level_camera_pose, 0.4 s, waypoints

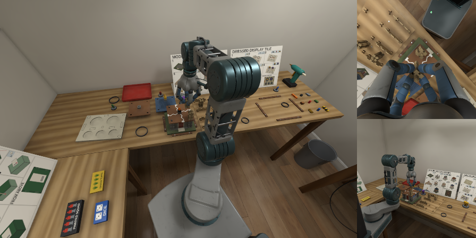R 50 506 560, -1 100 -1, -99 -1 -14, 20, tips 0 -19 156, 19 0 157, 0 20 157, -20 0 157. Base. Camera 706, 0 76 65, 100 0 0
R512626390499600499401499486020t500500500i500500500m500500500r500500500 B500500500

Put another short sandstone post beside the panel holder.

R538649406500600500401500484005t500510496i482500491m500482492r517500491
